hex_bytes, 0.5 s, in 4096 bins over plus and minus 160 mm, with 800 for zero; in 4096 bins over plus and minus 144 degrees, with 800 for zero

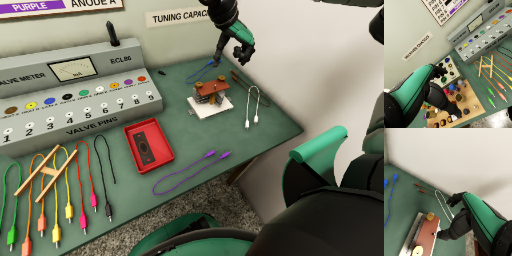R 140 282 467, -1 100 1, 95 0 30, 77, tips 15 1 125, 24 93 125, 6 93 125, -10 40 63, -21 39 58. L -454 192 -24, 0 100 0, 46 0 -89, 96, tips 15 12 123, 21 -106 124, 4 -106 125, -13 -107 122, -28 -104 102. Base. Head -28 47. Camera 1262, 6 81 58, 100 -7 0

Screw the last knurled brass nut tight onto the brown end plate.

6A87BE6D180280469C0008037AF7E97FF8587FA8018628028008008007FA80180E800800800800800800000800800800800800800800800800800800800800800800800800800800800
